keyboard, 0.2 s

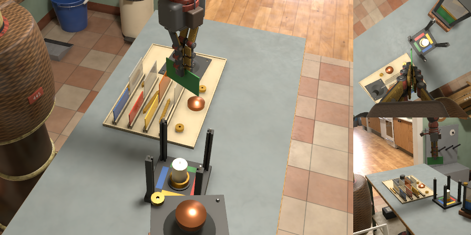R 25 566 700, 4 100 -3, -73 0 -68, 2. Base. Camera 881, 2 72 69, 100 -2 0

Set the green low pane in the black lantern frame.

> d5 r2 s16 q8 l1 x1
